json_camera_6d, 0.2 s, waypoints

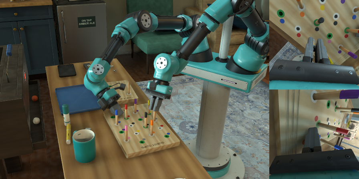R -70 105 1280, 60 79 -14, 50 -51 -70, 0. L 83 76 1220, -25 96 11, -81 -27 51, 9. Camera 709, 0 -89 -45
{"right": {"position": [-0.070, 0.105, 1.280], "rotation": [0.626, -0.353, 0.695, 0.498, -0.506, -0.705], "gripper": 0.000}, "left": {"position": [0.083, 0.076, 1.220], "rotation": [-0.524, -0.042, -0.851, -0.815, -0.267, 0.515], "gripper": 0.009}}

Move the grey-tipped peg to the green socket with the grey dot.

{"right": {"position": [-0.070, 0.118, 1.286], "rotation": [0.626, -0.352, 0.696, 0.505, -0.497, -0.706], "gripper": 0.000}, "left": {"position": [0.083, 0.059, 1.212], "rotation": [-0.524, -0.041, -0.851, -0.815, -0.267, 0.515], "gripper": 0.000}}
